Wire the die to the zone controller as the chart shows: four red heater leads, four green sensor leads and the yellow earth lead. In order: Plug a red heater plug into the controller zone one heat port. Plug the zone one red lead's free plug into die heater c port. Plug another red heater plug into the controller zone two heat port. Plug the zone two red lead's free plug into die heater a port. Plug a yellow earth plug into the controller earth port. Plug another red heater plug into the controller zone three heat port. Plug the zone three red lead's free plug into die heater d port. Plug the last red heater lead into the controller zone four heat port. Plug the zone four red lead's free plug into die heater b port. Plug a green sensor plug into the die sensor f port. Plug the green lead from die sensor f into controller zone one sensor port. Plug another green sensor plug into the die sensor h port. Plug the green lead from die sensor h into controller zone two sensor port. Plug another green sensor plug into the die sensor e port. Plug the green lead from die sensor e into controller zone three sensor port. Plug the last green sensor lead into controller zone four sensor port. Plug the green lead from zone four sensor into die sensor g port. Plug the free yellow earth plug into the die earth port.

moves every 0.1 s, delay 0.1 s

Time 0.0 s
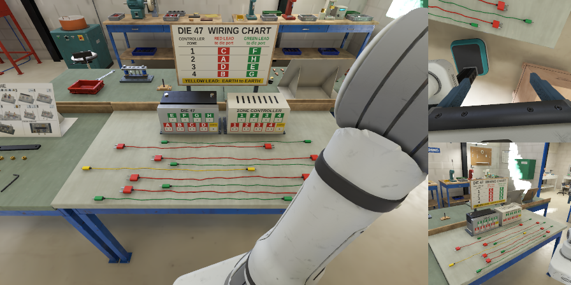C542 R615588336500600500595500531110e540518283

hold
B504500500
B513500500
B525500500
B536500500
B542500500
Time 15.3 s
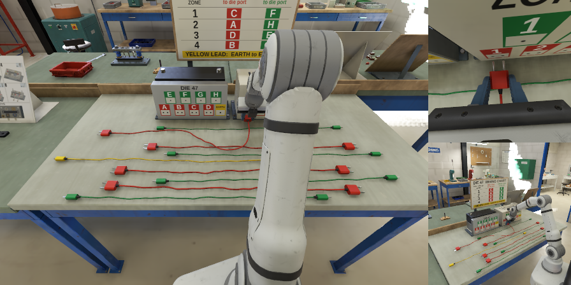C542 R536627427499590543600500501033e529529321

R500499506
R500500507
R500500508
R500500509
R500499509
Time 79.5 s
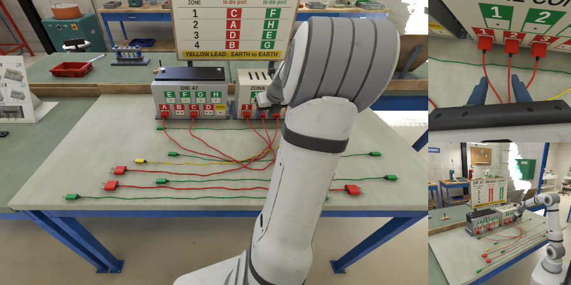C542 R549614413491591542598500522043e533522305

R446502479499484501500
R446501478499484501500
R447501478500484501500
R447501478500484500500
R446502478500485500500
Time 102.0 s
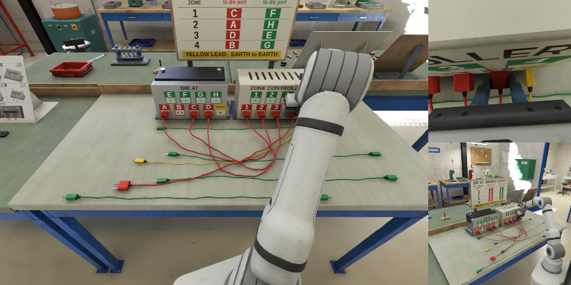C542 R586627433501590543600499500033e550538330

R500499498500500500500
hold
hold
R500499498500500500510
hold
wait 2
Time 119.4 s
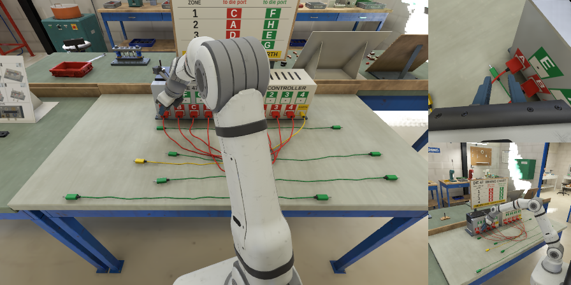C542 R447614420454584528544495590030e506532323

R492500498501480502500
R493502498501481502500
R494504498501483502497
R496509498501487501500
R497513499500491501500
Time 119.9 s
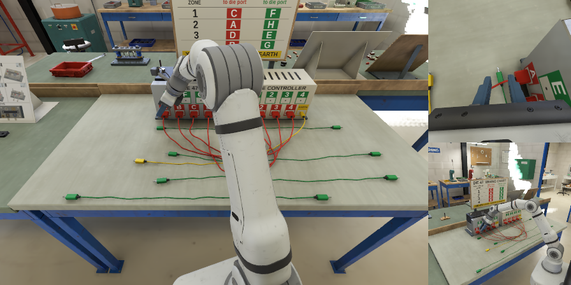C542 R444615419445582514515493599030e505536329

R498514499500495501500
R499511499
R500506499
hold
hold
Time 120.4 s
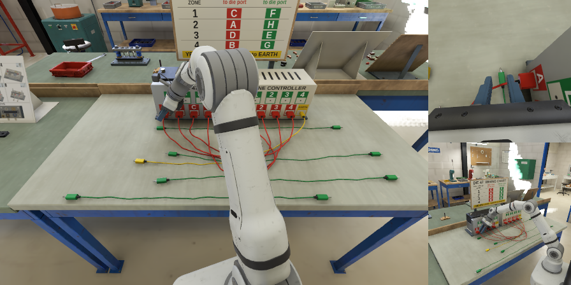C542 R443620419443581508504493600027e505539332

hold
R499500500500500496500
R498502500501500491500
R496503500502501486500
R496504500503502483497
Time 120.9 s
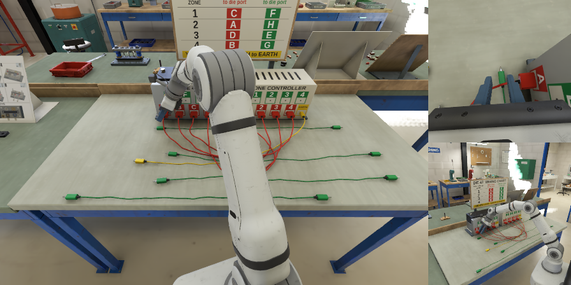C542 R442621419449586509503492600027e503539332

R495504500503501481500
R495504499503501480500
R495503500503501479500
R495503499503501480500
R496506500503501481500
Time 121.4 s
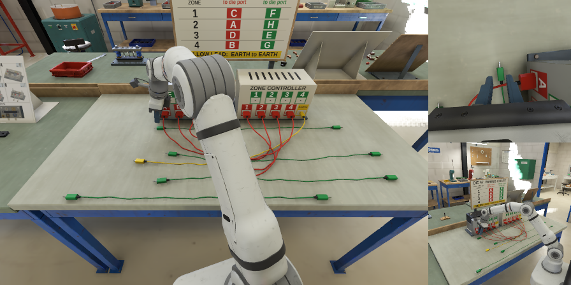C542 R440623419481597514502486599024e495541331

R497509501503500484500
R498516502502500489500
R499523504
R500525504
R500522504
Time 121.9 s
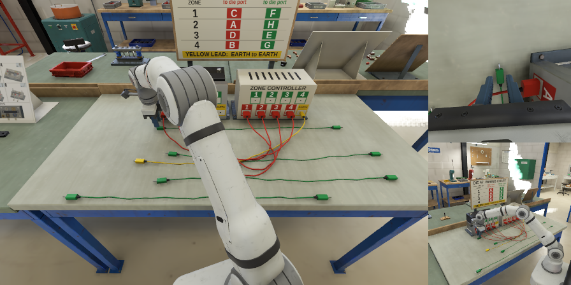C542 R438631420500598517499483598024e487547333

R500516503
R500511502
hold
hold
R500499500500500499500
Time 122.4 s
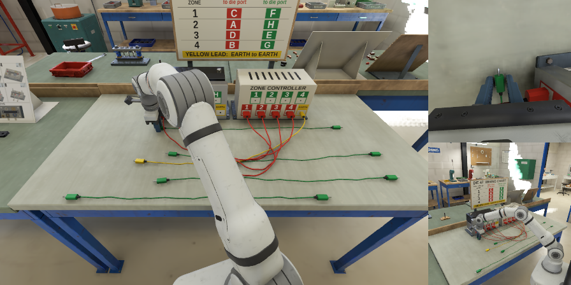C542 R438637421500598517499483598024e485550336

R500500500500500499476
R500500500
hold
hold
hold
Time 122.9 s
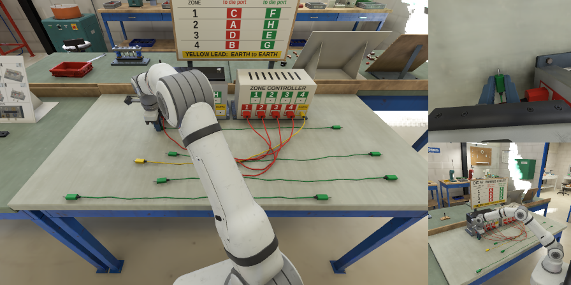C542 R438637421501598517499483598016e485550336

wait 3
R498499497499500500500
R496499495497500501500
R493499491494500501500
R491499488492500500500
R489499487491500500500
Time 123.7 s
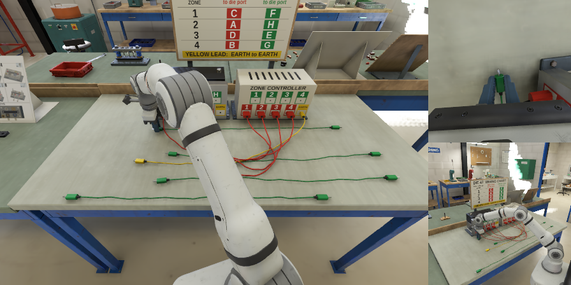C542 R436637419500599512499488599016e485551336

R489500487491500500500
R492502490493500500500
R494501493496500500510
R497501496498500501508
hold
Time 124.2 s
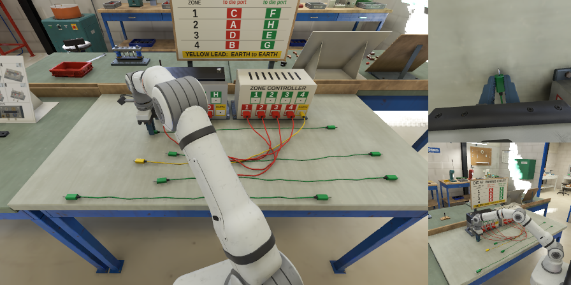C542 R432637414500600501499499600019e482554338

R500500499
hold
R501499500500500504500
R501500500500500508500
R503499500500500514500
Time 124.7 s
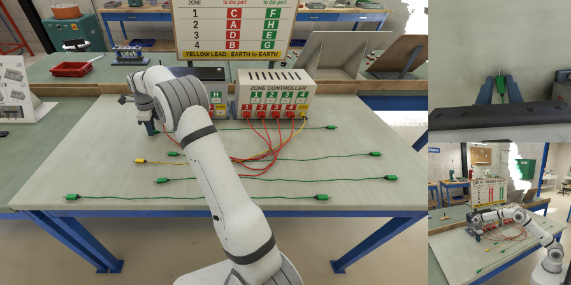C542 R432637413496600500499500600024e483554338

R503499500500500518500
R504499500500500521500
R504498501500500520500
R503498500500500517500
R502498500499500512500
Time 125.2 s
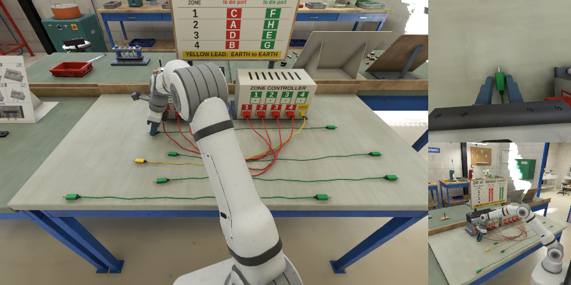C542 R434637414466594500499499600024e492547336

R501499500500500507500
hold
hold
R500500500500500500476
hold
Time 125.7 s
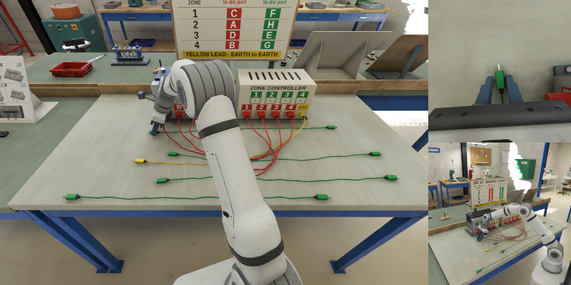C542 R434636413457591500499499600024e495545336

hold
hold
hold
hold
R500494500
R500487500
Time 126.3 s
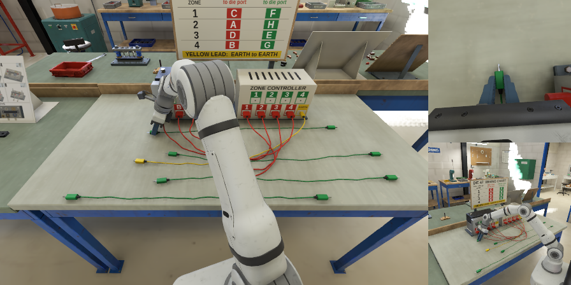C542 R434637413457590500499499600015e495545336

R501477500500501500500
R502470500499503500500
R505469501499508500500
R508472502500512500500
R511479503500516500500
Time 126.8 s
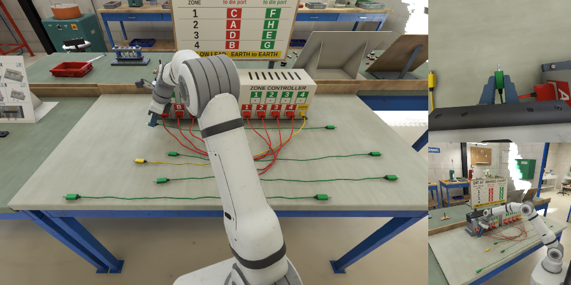C542 R436624414458591503507500600015e497542333

R514483503500519500500
R515487504500520500500
R515488504500520500500
R515490504500520500500
R515490504500521500500
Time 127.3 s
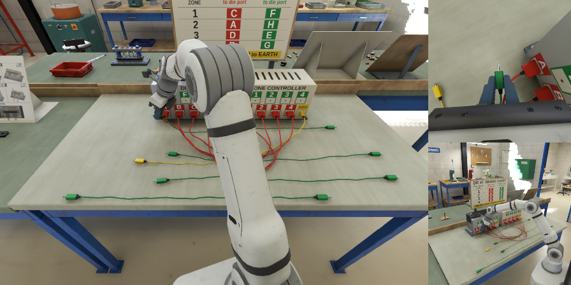C542 R442617416460590516539500592015e501535326

R515490504501521500500
R515490504500520499500
R516490503500520499500
R516490503500520500500
R516490503501521500500
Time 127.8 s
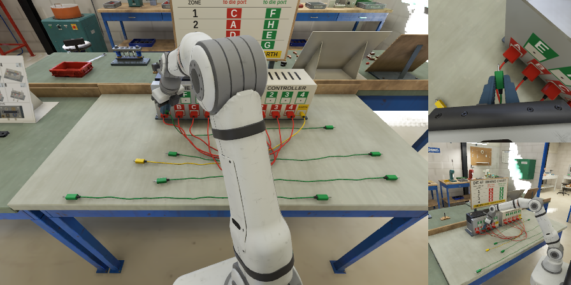C542 R449612418468590528566500575015e504531320

R516490503500521500500
R516490503500521500500
R516489503500520500500
R516490503500520500500
R516490503500520500500
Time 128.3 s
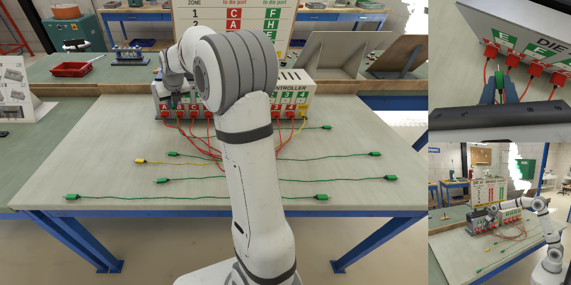C542 R458607419480590539589500546015e506528315

R517490503500521500500
R516490502501521499500
R515493503501519499500
R513497505500516500500
R510504508500512500500
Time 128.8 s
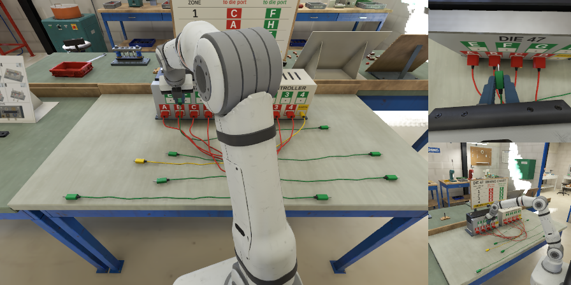C542 R466602421496590544599500510015e507527313

R506512511500508500500
R502517512
R501519512
R501515509
R500510506
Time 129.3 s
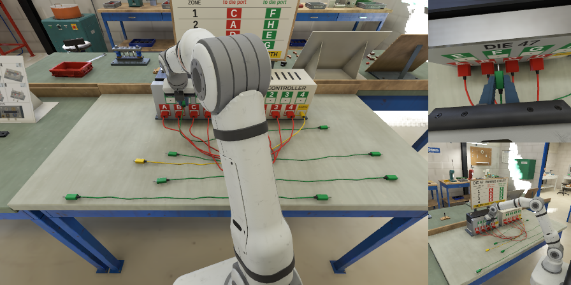C542 R468609426500590544600500500015e505530318

hold
R500501501
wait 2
R500500501
R501500503500501500500
R501500504
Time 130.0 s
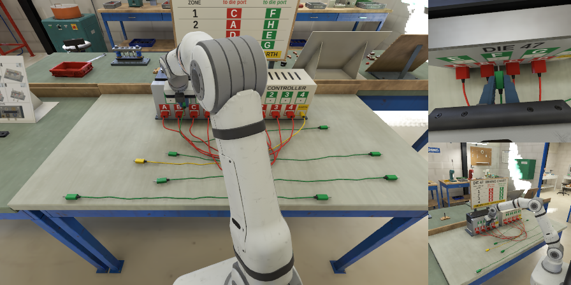C542 R468611428500590544600500501015e504531320

R501500505
R500500506
R500500507
R500500507
R500500507
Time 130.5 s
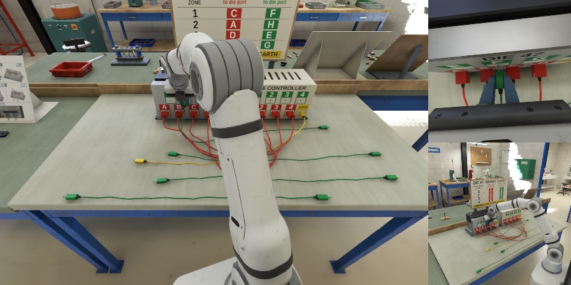C542 R469611431500590544600500500015e504532322

R500500509
R500500511
R500500510
R501500511501500501500
R501500510
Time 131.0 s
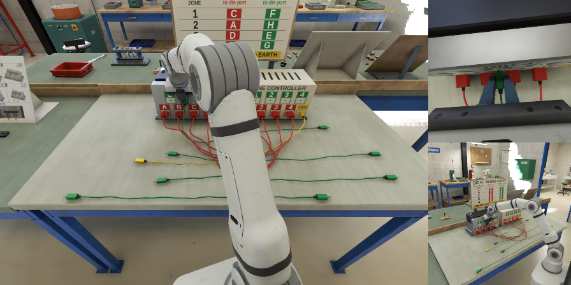C542 R468611434500590543600500500015e503534326

R501500507
R501500504
R501500501
R501500499
R501500498
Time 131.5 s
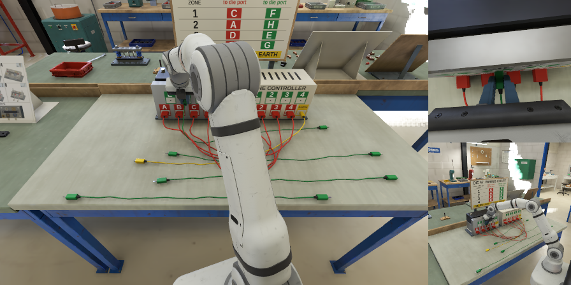C542 R469611434499590543600501500015e503534325

hold
hold
R500500498499501499510
hold
R500499499
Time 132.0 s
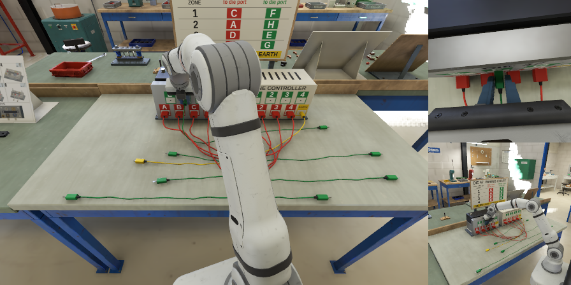C542 R469611433500590544600501499023e503534325

hold
hold
R500497498
R500493496
R500486492
R501481488
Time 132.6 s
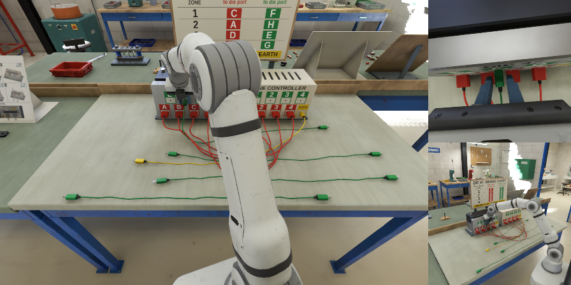C542 R469611433500590543600500499025e504533324

R503477482
R507476478500502500500
R517481479500505501500
R529487484500508501500
R543494491500511501500
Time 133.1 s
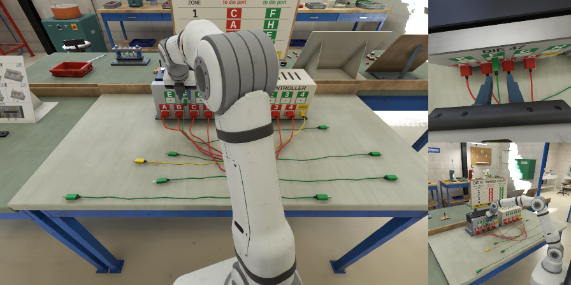C542 R472600424501590544600501496025e507528315

R552499496500514501500
R557503499500516501500
R558504500500516501500
R558503500500516501500
R558503500500516501500
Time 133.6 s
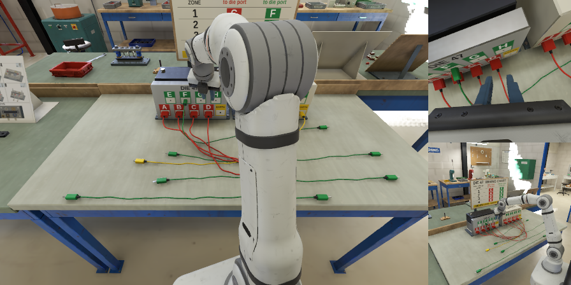C542 R497599422509590543596503473025e515524309

R558503500500516501500
R558503499500516501500
R558503499501516501500
R558503499501516501500
R558503499501516501500
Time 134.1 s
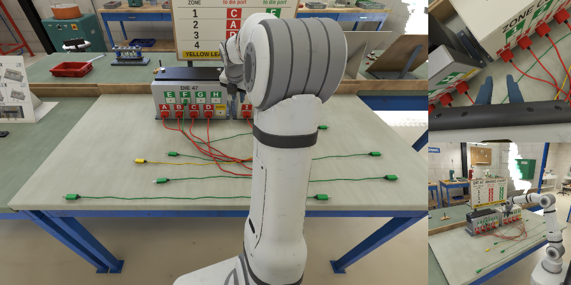C542 R527601421518590539585506447025e523523309

R558503500500516501500
R558503500501516501500
R558503499501516500500
R557503498501516500500
R557503499501516500500
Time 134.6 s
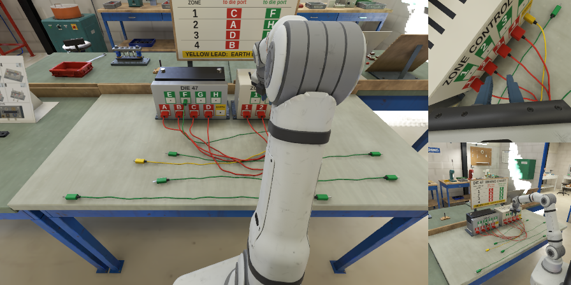C542 R556602421526590534567509426025e530525312

R557503500501516501500
R558504499501516501500
R558503499501516500500
R557504498501515500500
R556508499502515500500
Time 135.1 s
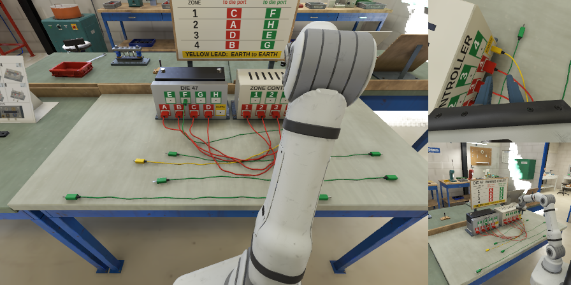C542 R585604421534590527543511411025e539529319

R555512499502515500503
R551517499501514500500
R545521499501513500500
R535523499501510499500
R524522500501507499500
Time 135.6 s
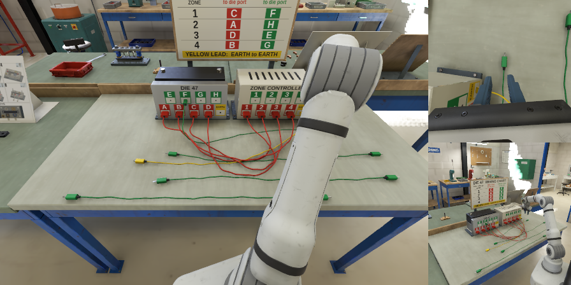C542 R610610420538590521522513403028e551536327

R512518500
R504513500
R500506499
hold
hold
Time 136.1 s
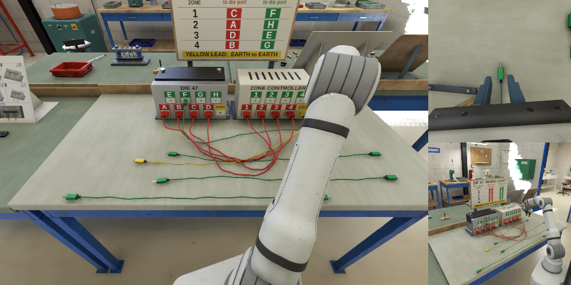C542 R618620420540590518514514402028e554540330

R500503500500502500500
R500509501500504500500
R502517503500504501500
R504522504500503500500
R505524503500502500500
